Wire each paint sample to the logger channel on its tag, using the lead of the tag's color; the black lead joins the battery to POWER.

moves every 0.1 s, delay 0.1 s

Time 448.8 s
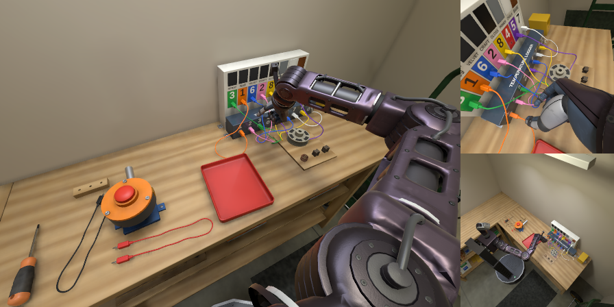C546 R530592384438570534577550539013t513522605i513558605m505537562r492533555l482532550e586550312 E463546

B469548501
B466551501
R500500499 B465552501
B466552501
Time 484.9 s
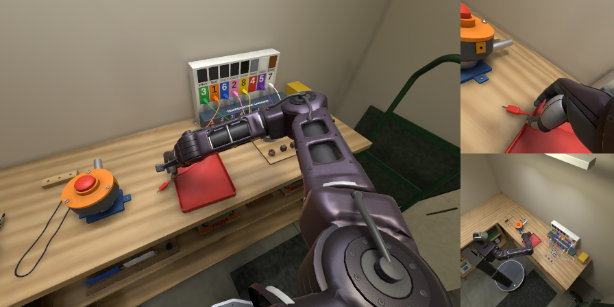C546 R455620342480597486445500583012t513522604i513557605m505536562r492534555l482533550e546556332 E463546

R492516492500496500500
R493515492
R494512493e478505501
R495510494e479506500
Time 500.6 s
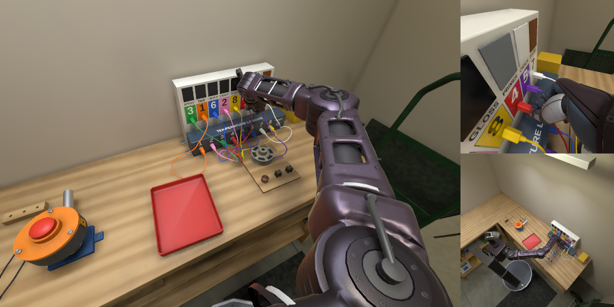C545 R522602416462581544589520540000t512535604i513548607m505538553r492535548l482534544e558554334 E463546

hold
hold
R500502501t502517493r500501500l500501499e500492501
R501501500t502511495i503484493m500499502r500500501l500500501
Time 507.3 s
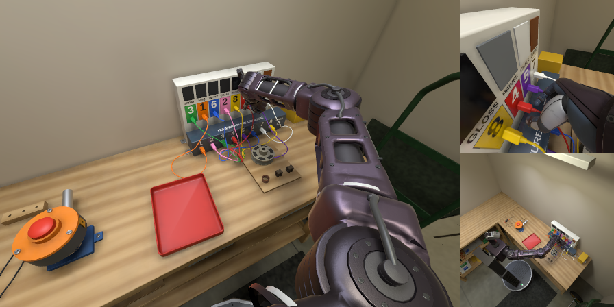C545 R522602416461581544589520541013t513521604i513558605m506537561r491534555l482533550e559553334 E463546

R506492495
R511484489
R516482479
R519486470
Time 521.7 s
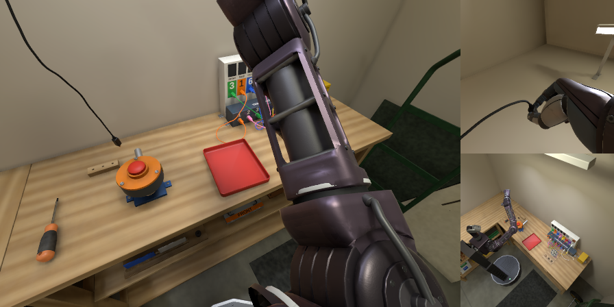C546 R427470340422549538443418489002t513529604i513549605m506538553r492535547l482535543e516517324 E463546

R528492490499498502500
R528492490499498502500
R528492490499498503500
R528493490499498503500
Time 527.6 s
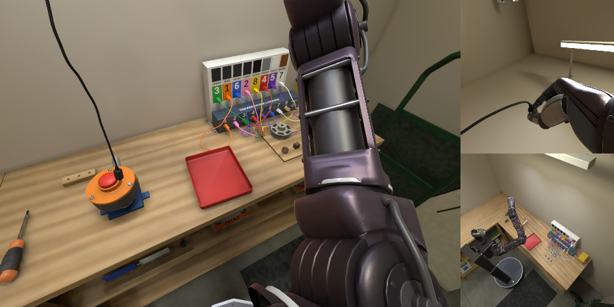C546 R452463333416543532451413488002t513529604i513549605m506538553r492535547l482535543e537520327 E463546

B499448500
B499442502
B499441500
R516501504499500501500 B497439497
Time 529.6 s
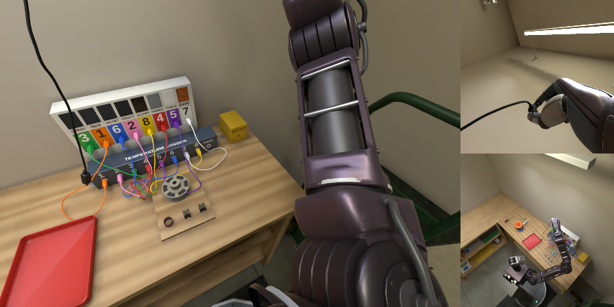C546 R452464333416544531451414489002t513529604i513549605m506538553r492535547l482535543e537521326 E463546

B500480500
B500485500
B500490500
hold
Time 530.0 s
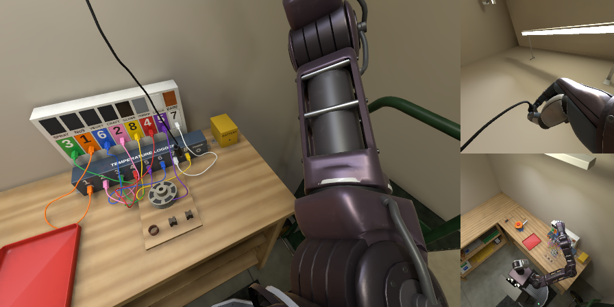C546 R452464333416543531451413489002t513529604i513549605m506538553r492535547l482535543e536521327 E463546

hold
hold
hold
hold
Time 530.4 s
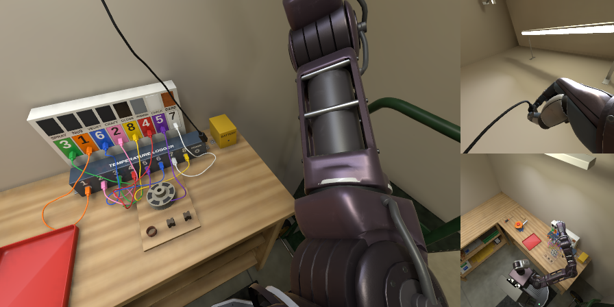C546 R452464333416543532451414488002t513529604i513549605m506538553r492535547l482535543e537521327 E463546

R501501499
hold
hold
hold
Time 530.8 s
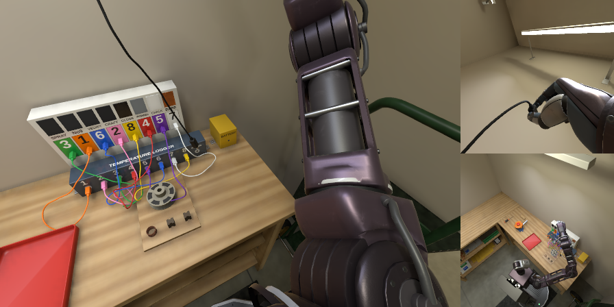C546 R452464333416543532451413489002t513529604i513549605m506538553r492535547l482535543e537521327 E463546

hold
hold
hold
hold
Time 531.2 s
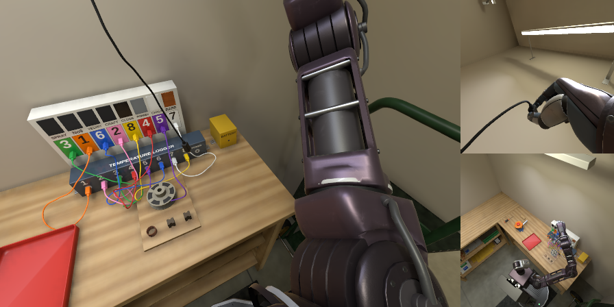C546 R452464333416543532451413489002t513529604i513549605m506538553r492535547l482535543e537521327 E463546

hold
hold
hold
hold
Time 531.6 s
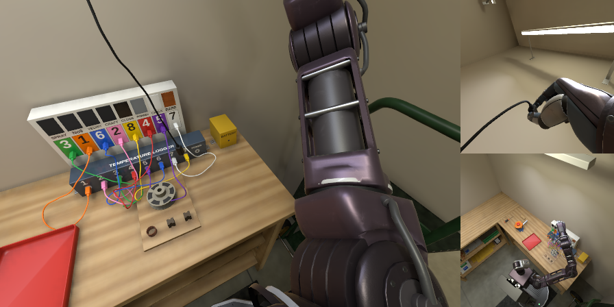C546 R452464333416543532451413489002t513529604i513549605m506538553r492535547l482535543e537521327 E463546

hold
hold
hold
hold
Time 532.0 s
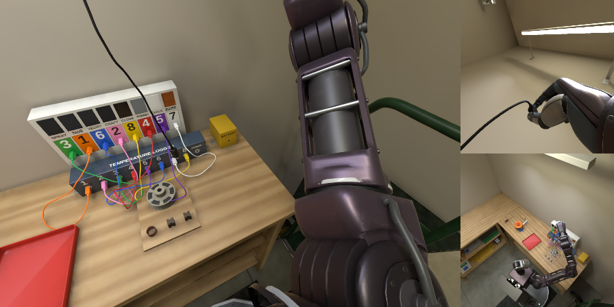C546 R452464333416543532451413489002t513529604i513549605m506538553r492535547l482535543e537521327 E463546

hold
hold
hold
hold
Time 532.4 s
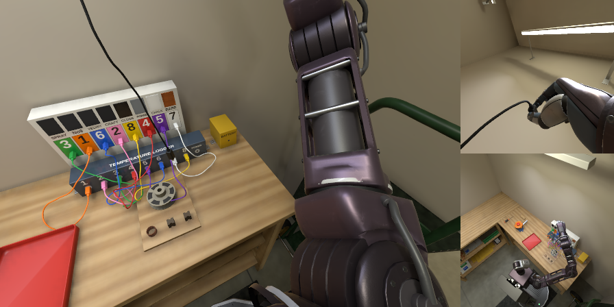C546 R452464333416543532451413489002t513529604i513549605m506538553r492535547l482535543e537521327 E463546

hold
hold
hold
hold
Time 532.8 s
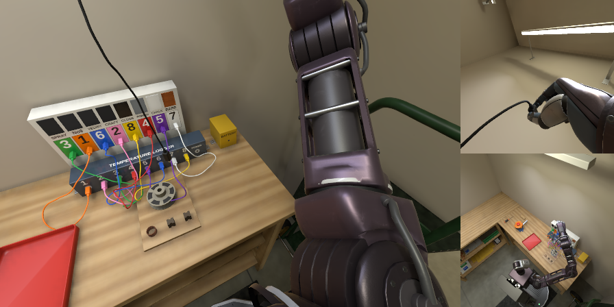C546 R452464333416543532451413489002t513529604i513549605m506538553r492535547l482535543e537521327 E463546

hold
hold
hold
hold
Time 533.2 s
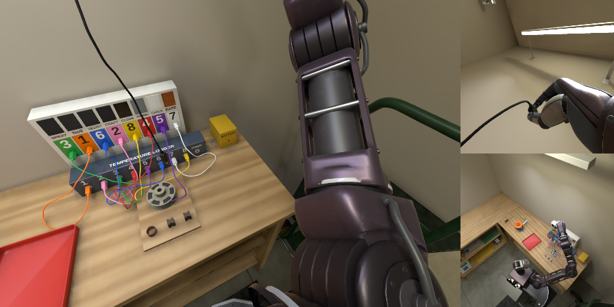C546 R452464333416543532451413489002t513529604i513549605m506538553r492535547l482535543e537521327 E463546

hold
hold
hold
hold
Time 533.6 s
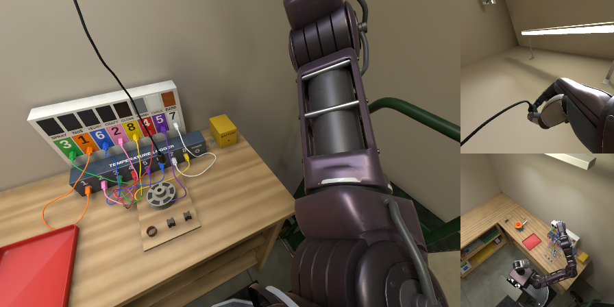C546 R452464333416543532451413489002t513529604i513549605m506538553r492535547l482535543e537521327 E463546

hold
hold
hold
hold
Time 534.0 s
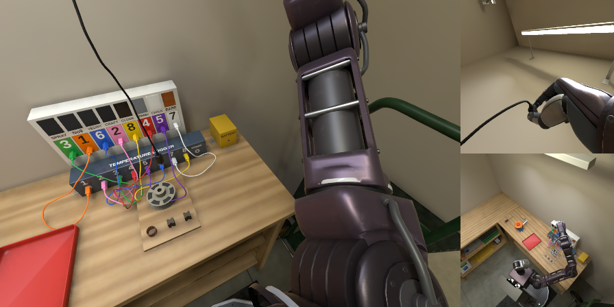C546 R452464333416543532451413489002t513529604i513549605m506538553r492535547l482535543e537521327 E463546

hold
hold
hold
hold
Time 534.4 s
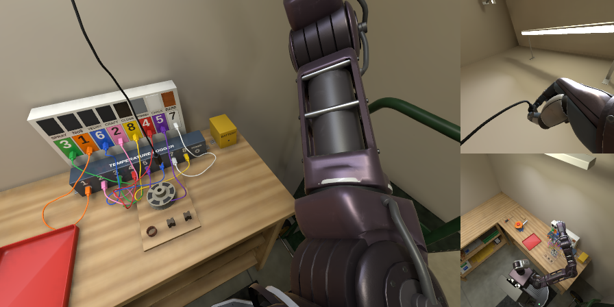C546 R452464333416543532451413489002t513529604i513549605m506538553r492535547l482535543e537521327 E463546

hold
hold
hold
hold
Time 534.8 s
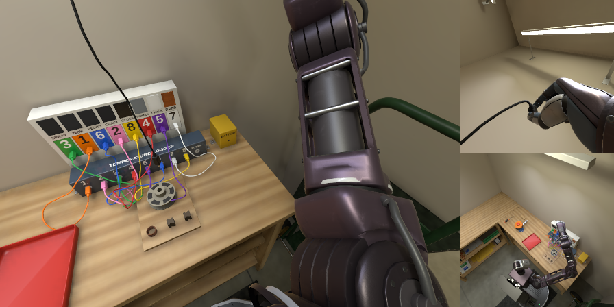C546 R452464333416543532451413489002t513529604i513549605m506538553r492535547l482535543e537521327 E463546

hold
hold
hold
hold
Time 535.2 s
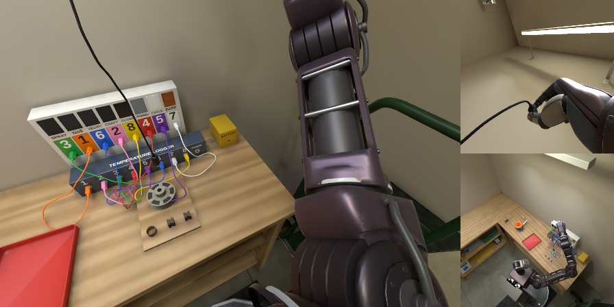C546 R452464333416543532451413489002t513529604i513549605m506538553r492535547l482535543e537521327 E463546

hold
hold
hold
hold
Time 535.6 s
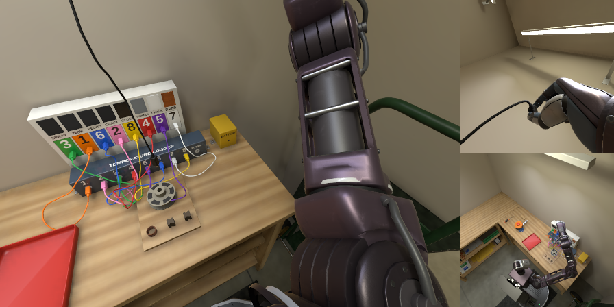C546 R452464333416543532451413489002t513529604i513549605m506538553r492535547l482535543e537521327 E463546

hold
hold
R512505503501500499500
R525509507501500497500
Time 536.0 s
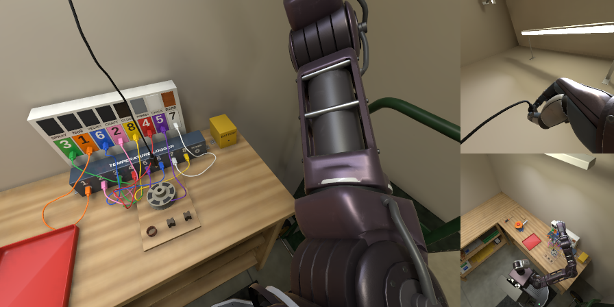C546 R452464333416544532451414488002t513529604i513549605m506538553r492535547l482535543e537521327 E463546

R535512511501500496500
R538514512501499496500
R538515512502499496500
R537514512502500495500
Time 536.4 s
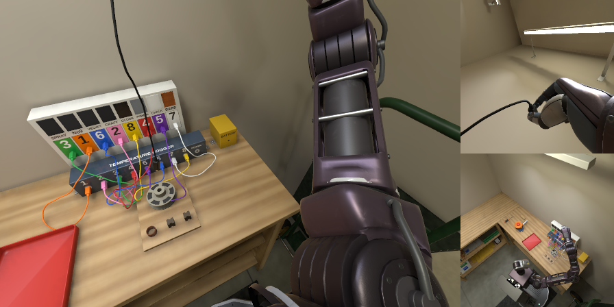C546 R467469338418547532447416487002t513529604i513549605m506538553r492535547l482535543e546526328 E463546

R537515512502500495500
R537517512502500495500
R534522512501500495500e525511494
R530527511501499495500
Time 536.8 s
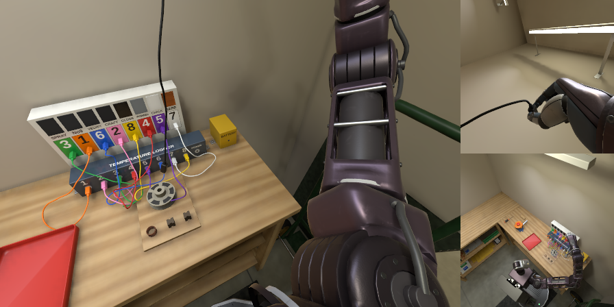C546 R483476344421551533442420484002t513529604i513549605m506538553r492535547l482535543e556532327 E463546

R523530508502499496500
R516531506502500496500
R510531504501500496500
R506532502501500496500
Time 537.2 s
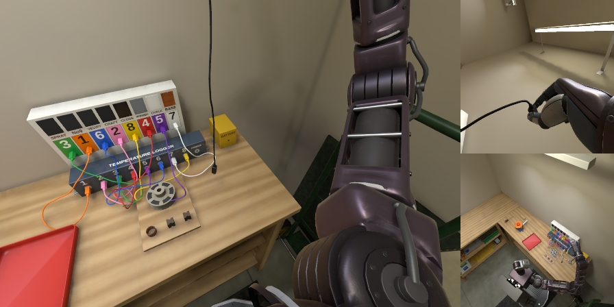C546 R492488348424555534438424482002t513529604i513549605m506538553r492535547l482535543e566539324 E463546

R504532502501500497500
R503533502501500497500
R503533501501499497500
R504532499502499496500
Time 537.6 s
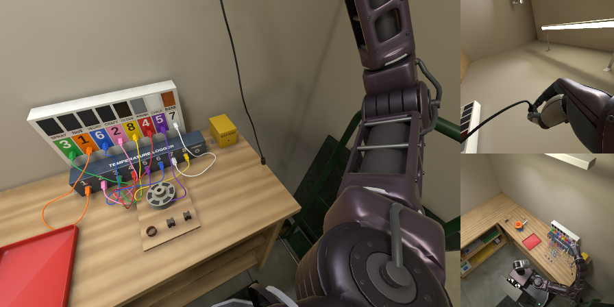C546 R494501349426557535434427481002t513529604i513549605m506538553r492535547l482535543e574545320 E463546

R506532498502499496500
R508533497502500496500
R512534494502500495500
R516535492502499494500
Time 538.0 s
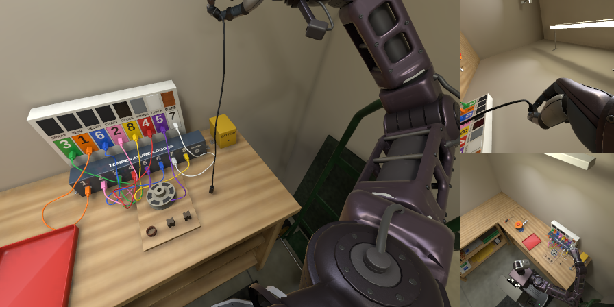C546 R497515349429560536431431479002t513529604i513549605m506538553r492535547l482535543e583548313 E463546

R518535491503499493500
R519536490503499493500e524490468
R520536489503499493500
R520535490504499493500
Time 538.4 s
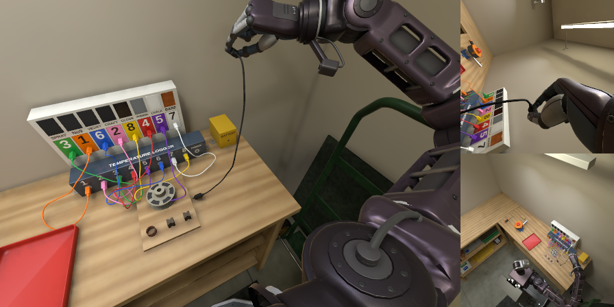C546 R505529345434565538425438475002t513529604i513549605m506538553r492535547l482535543e595544299 E463546

R519535490504499493500
R519536490503499493500
R519535491503499493500e510506479
R519536491504498492500
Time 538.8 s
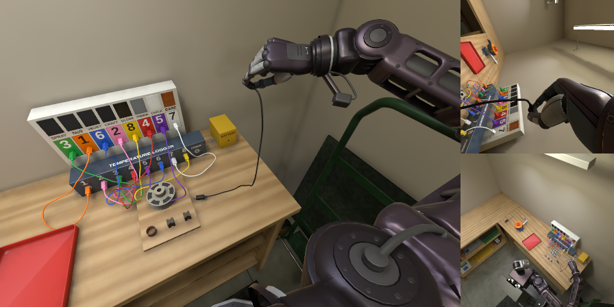C546 R514544341440569541420447472002t513529604i513549605m506538553r492535547l482535543e601543287 E463546

R517538494504498492500
R514539497504499491500
R510541502505499491500
R505543508506498490500
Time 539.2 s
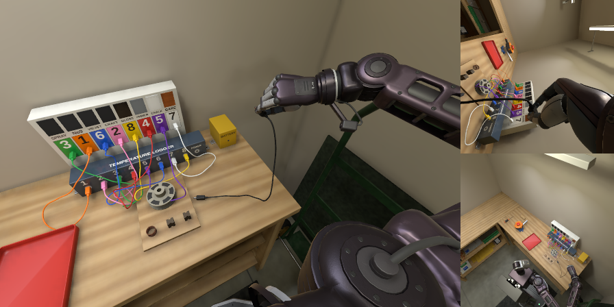C546 R521559340447572544415458467002t513529604i513549605m506538553r492535547l482535543e604546280 E463546

R499544516506498489500
R494544522507498488500
R491544524507498489500
R489544525507498489500
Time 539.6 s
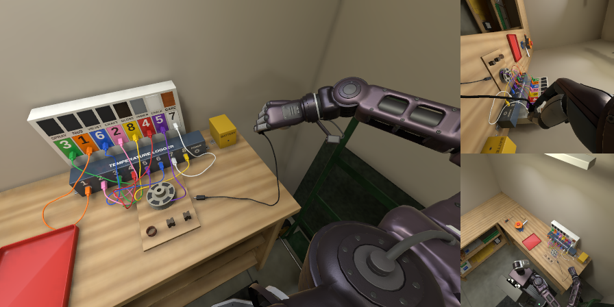C546 R521578347456575550412475461002t513529604i513549605m506538553r492535547l482535543e603547284 E463546

R489543525508498489500
R489541526508498489500
R488540528507498491500
R486538529506499493500
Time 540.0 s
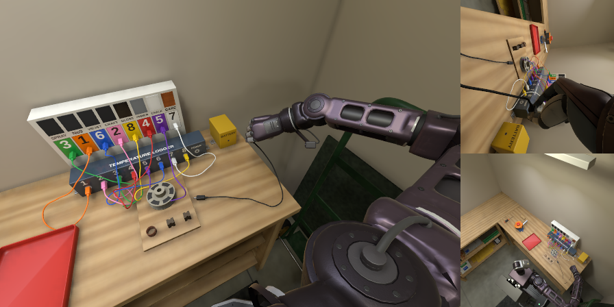C546 R517595358466575556411492456002t513529604i513549605m506538553r492535547l482535543e597549297 E463546

R483534530504499495500
R482529531
R482528530
R484529528
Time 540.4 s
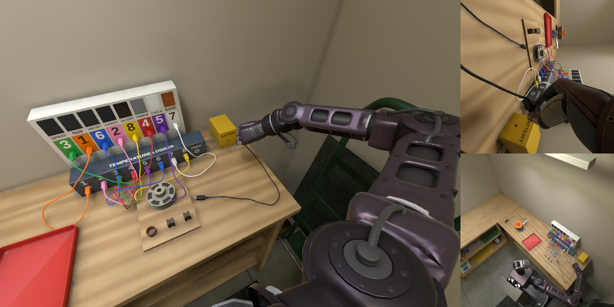C546 R511609371469574559411499454002t513529604i513549605m506538553r492535547l482535543e587554309 E463546

R487530522
R491529516
R494525511
R495519508
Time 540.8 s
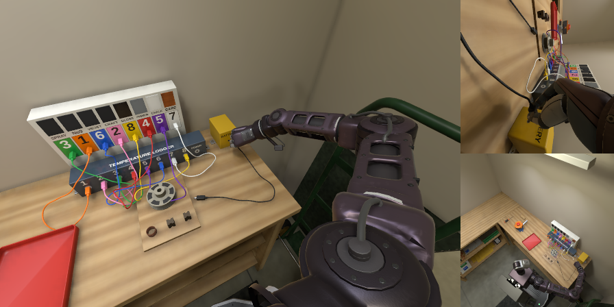C546 R506621380469575559411499455002t513529604i513549605m506538553r492535547l482535543e577561317 E463546

R497511504
hold
hold
hold
hold
